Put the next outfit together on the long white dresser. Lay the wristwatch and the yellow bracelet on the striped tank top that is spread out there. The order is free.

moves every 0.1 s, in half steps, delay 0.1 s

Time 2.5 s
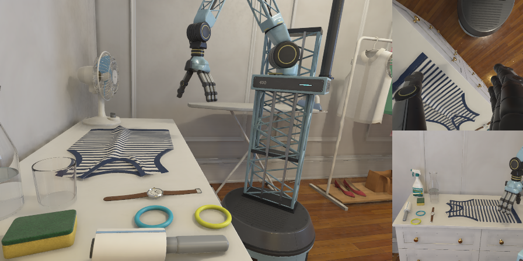C514 R507523517500600500583500445152t500408676i530590678m500590678r470590678e557360564

hold
Ri500503499r500503499
Ri500513494r500513494
Ri500520490r500520490
Ri500527483r500527483
Ri500521485r500521485
Ri500513489r500513489
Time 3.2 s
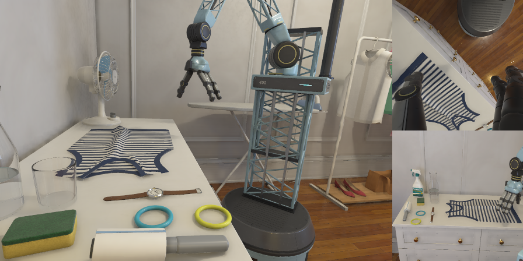C514 R507523517500600500583500445152t500407676i530618663m500590678r470618663e557360564

Ri500507494r500507494
hold
hold
R500502489t500504500m500497500
R502504470t500507500m500493500
R502508446t500510500m500490500
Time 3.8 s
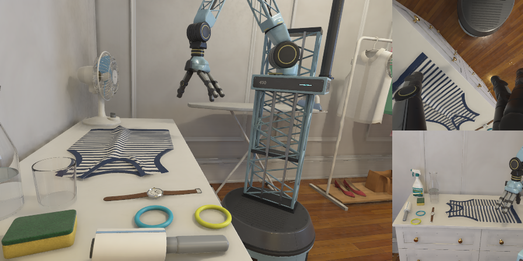C514 R507523515500600500583500445152t500410676i530625657m500588678r470625657e556361563

R504512428499500498500t500510499m500490499
R504514411499498498500t500509499m500490499
R506516398499498498500t500508500m500490500
R506516387t500507500m500490500
R505516385497498499500t500506500m500490500
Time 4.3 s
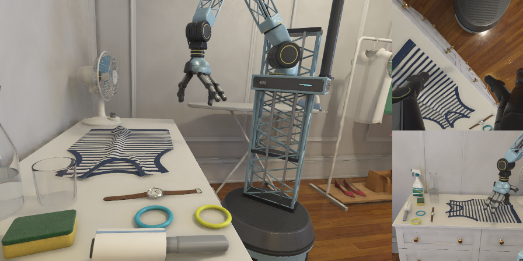C514 R508527493502600500584498445124t500424676i530625657m500571678r470625657e548367549

R504518388t500507500m500489500
R505518390t500507500m500489500
R506518387497498499500t500508499m500489500
R506516387t500509500m500489500
R505516390t500509500m500489497
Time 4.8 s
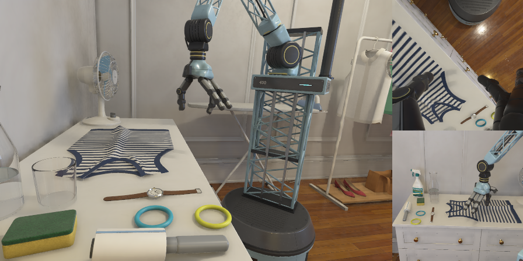C514 R509531462503600499584497446097t500434676i530625657m500554678r470625657e541378531

R504516388497500499500t500509500m500488492
R506518387497498499500t500509500m500489488
R506518387t500509500m500490486
R506518387t500509499m500496492
R506516387497498499500t500510495m500496495
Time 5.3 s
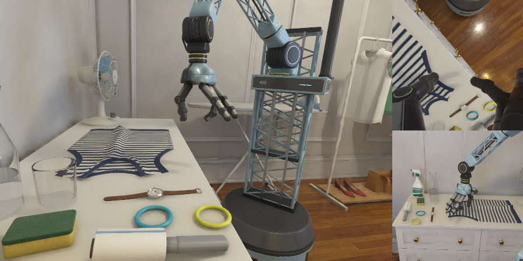C514 R510536432505600498585495447066t500446676i530625657m500535663r470625657e538391512

R504518388t500511490
R505518390t500511485
R508518387497500499500t500509487
R508516387t500503494
R505516390496498499500t500500497
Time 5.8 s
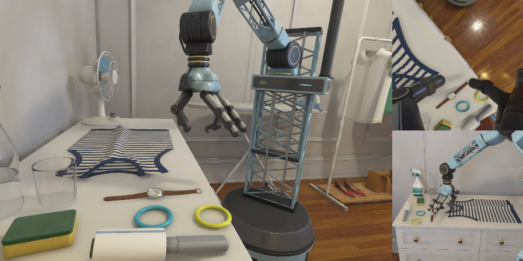C514 R511541402507600498585493448046t500464660i530625657m500533660r470625657e537409493

R506516394t500500499
R506518400t500502500
R504520405498498501500t500500503i500498502m500496499r500498502
R503524414t500501500i500500501m500499500r500500501
R504528424497500499500t500500499m500498499
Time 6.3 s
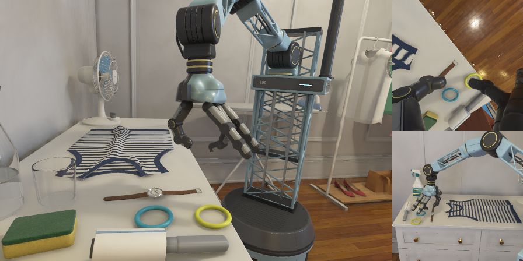C514 R512546375508600497586492449044t500464660i530624657m500531660r470624657e542431475

R504534435t500501498m500501500
R501542449t500501499
R501546461i500501499r500501499
R501548474
R500544487m500501500
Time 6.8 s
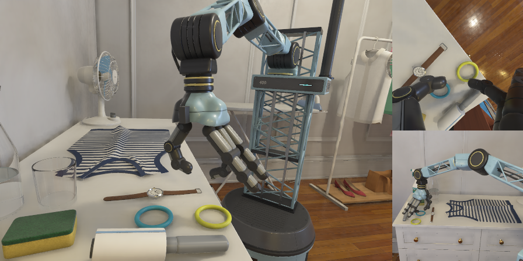C514 R512556360509600496585491449044t500465658i530624658m500532660r470624658e548452464

R500538494
R499530498
R500526500
R498516501
hold
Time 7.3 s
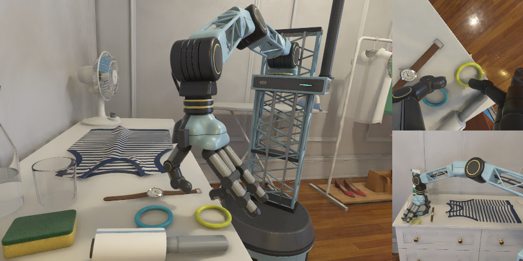C514 R512565359508600496586491449044t500465658i530623658m500533660r470623658e549458463

hold
R500500500
Rt500502500
R500502500t500506500m500496500
R501506497499500503500t500509500m500493500
R501510497t500505500m500490500
R501510497t500504500m500495500
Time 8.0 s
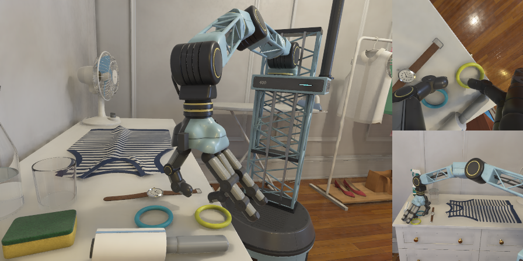C514 R512566359507600495586492449033t500471658i530623658m500528660r470623658e549458463

R501510497m500495500
R501510496t500502500
R501510497t500503499
R500510500t500499499
R500508500t500501499i500500499m500496499r500500499
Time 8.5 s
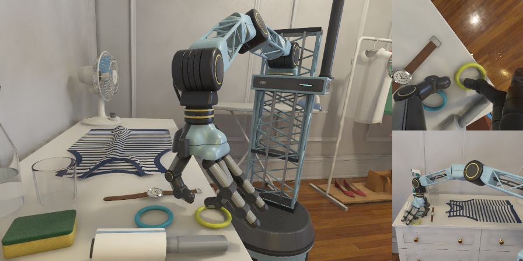C514 R512569358507600495586492449024t500474658i530623658m500522660r470623658e550461462

R500510500t500501500i500501499m500499500r500501499
R500510500t500501500m500499500r500502498
R500510500t500503499i500502498m500497498r500502498
R500510500t500502500i500504496m500501500r500504496
R502512499m500502501
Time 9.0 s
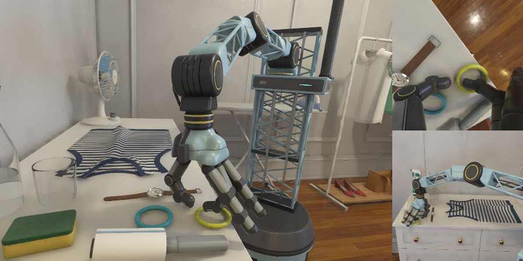C514 R512572358507600495586492449020t500475657i530621660m500518659r470621661e550464462

R502512499
R500510500i500503497
R500500500
Rt500500501
Rt500500502i500503497
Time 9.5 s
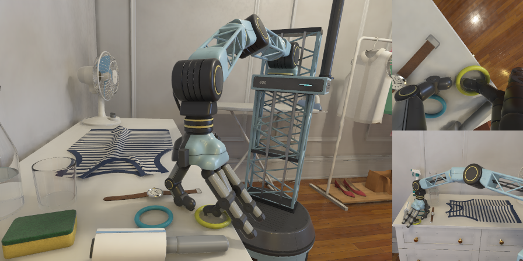C514 R512573358507600495586492449021t500477657i530620661m500521660r470621661e550465461

hold
Ri500503497
Ri500503497
R500500500t500502500i500506494m500498500r500504496
R500498500t500501499i500507494m500498499
R500496500t500503499i500505496m500495498r500502498
Rt500505498i500499501m500493497r500498502
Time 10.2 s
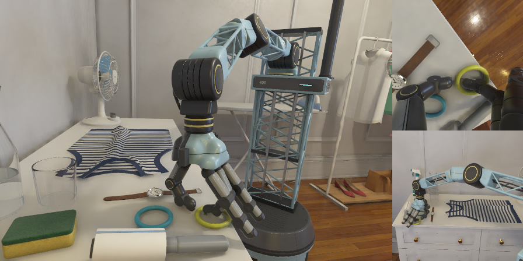C514 R512573358507600495586492449017t500478657i530622660m500519659r470620661e550464461

Rt500505498i500493506m500492497r500494504
Rt500499501i500503497m500501502r500506495
Rt500501502m500500503
Rt500503501m500498502
Rt500505500
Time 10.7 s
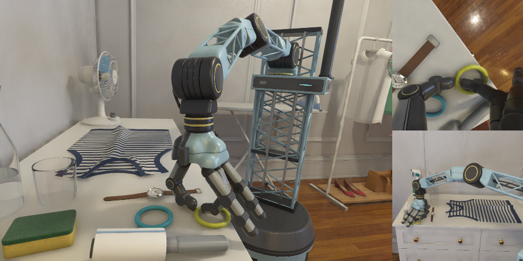C514 R512573358507600495586492449009t500482658i530623658m500514660r470623658e550464462

Rt500505500m500495500
Rt500500499m500499500
Rt500502498i500498502m500496497r500499500
Ri500493506m500495497r500497502
R500498500499500496500t500503499i500493506r500496503
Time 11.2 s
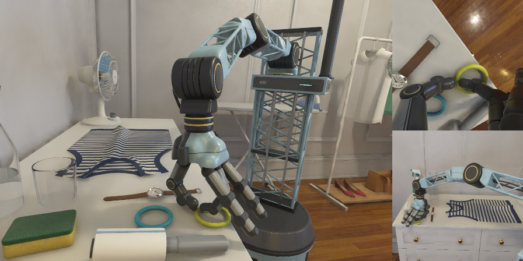C514 R512573358507600495586492449004t500484657i530622659m500512660r470619662e550464462

R500492500495500493500i500493505m500495498r500499501
R498486501495500493500t500504498i500493505m500494497r500500499
R499476503498500494500i500492505m500493496r500499500
R501470502499500496500t500505498i500492505m500492496r500497502
R500462500499500496500t500504498i500492505m500493496r500492505
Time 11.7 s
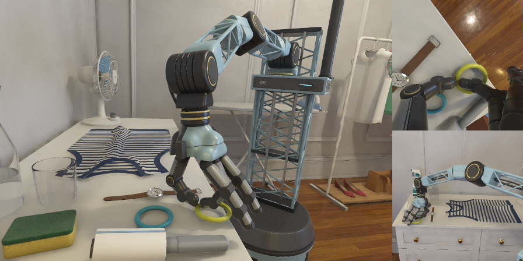C514 R512568358512599493585486449004t500484658i530610668m500512660r470614665e547461464

R498454501499500496500t500503499i500492505m500495498r500492505
R500454500i500493504r500492505
R501470502i500496502r500493504
R500488500
hold
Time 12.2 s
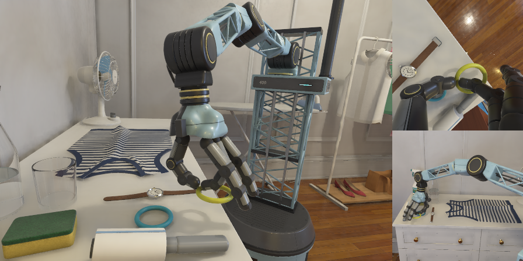C514 R512559358513599492585485449004t500484658i530601673m500512660r470603672e546455465

hold
R491492516
R481484535i500501500r500501500
R467480555m500495497
R460480566499502498500t500503498i500499501r500499500
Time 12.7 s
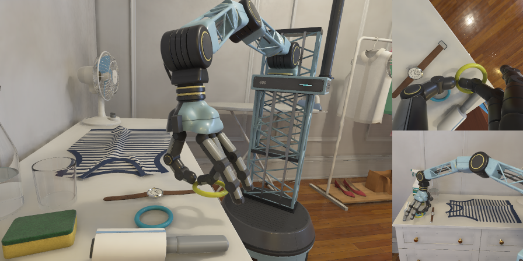C514 R509557365513599492585485449004t500484658i530602673m500512660r470603673e542448470

R450484580
R444486593i500497501m500494496r500497501
R441492600i500497501m500495497r500497502
R442496600499502498500i500497501m500494496r500497502
R442500598i500499500m500495497r500499501
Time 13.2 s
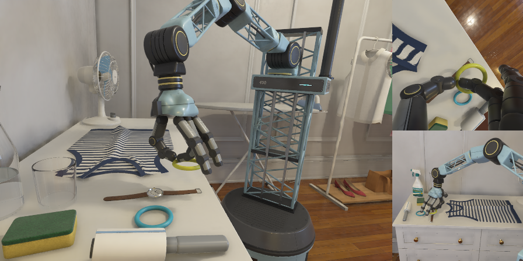C514 R495555389513599491584484448004t500484658i530598674m500511660r470599675e529432488

R440500598i500502499r500501499
R440500598i500502499e458478571
R442498598501502497500i500502499r500502499
R442500598i500500501m500494496r500500501
R441498596t500504498i500498501m500493496r500498501
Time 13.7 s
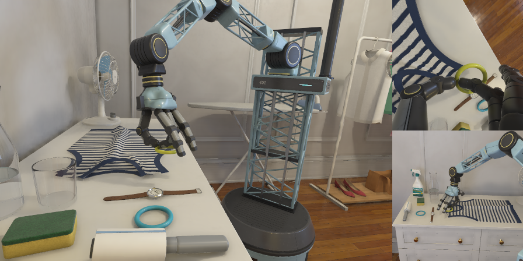C514 R479555415514599490583483447004t500484658i530600674m500511660r470600674e519425507

R442500598500502500500t500503498m500495497
R442500598i500499500m500494497r500499500
R442500598501502497500i500502499m500495497r500502499
R441500596i500503499r500503499
R446502592i500501500m500494496r500501500
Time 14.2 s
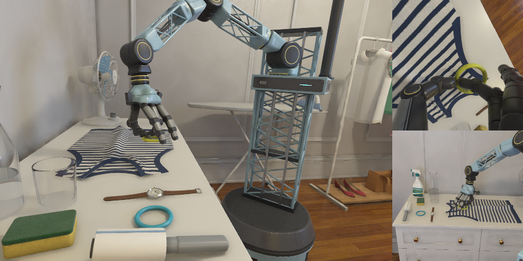C514 R464555442515598490582482446004t500484658i530600674m500511660r470600674e512422525

R452508583500502500500t500504498i500498501m500493496r500498501
R459522568i500496502m500492495
R468538554t500503498m500495497r500497501
R479548535t500503499i500501500r500500499
R489550521i500503498r500503498
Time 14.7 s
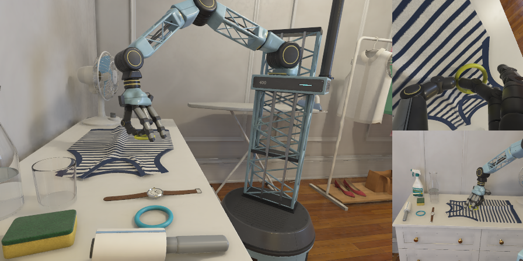C514 R454562458515598490582482446004t500484658i530597675m500511660r470597675e508426535

R495546508i500504498r500504498
R497538503i500503498r500504498
R500528500
R500518500t500502499m500497498
Rt500501499i500500501m500499499r500499500
